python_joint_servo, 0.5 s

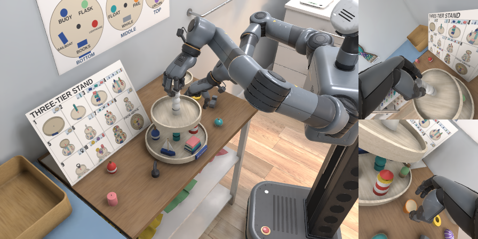R joints 76 57 -81 125 45 -78 92, 545 -40 72, 1 0 -100, 100 0 1, 49, tips 17 14 124, 26 79 125, 6 80 124, -13 40 67. L joints 116 53 -93 100 89 -103 122, 602 122 270, 0 -2 -100, -53 -85 2, 26, tips 17 -24 124, 25 -67 125, 6 -68 125, -13 -40 66. Torso joints 543. Base. Camera 393 1018 970, 16 -72 -68, -98 -21 0
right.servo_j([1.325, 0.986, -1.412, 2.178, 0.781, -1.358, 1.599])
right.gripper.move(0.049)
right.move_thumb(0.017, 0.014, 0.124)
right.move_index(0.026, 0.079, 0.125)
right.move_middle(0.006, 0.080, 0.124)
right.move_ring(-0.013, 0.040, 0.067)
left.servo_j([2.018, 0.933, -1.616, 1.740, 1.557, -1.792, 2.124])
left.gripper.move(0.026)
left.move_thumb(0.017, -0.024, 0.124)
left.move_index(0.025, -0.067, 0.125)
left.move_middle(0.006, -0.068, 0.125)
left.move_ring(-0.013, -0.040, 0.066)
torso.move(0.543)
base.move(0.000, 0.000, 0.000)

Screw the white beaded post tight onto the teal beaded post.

right.servo_j([1.324, 0.990, -1.410, 2.183, 0.781, -1.358, 1.600])
right.move_index(0.026, 0.079, 0.124)
left.servo_j([2.181, 0.823, -1.822, 1.627, 1.756, -1.784, 2.276])
left.gripper.move(0.007)
left.move_thumb(0.018, -0.041, 0.120)
left.move_index(0.025, -0.058, 0.123)
left.move_middle(0.006, -0.059, 0.122)
left.move_ring(-0.013, -0.040, 0.064)
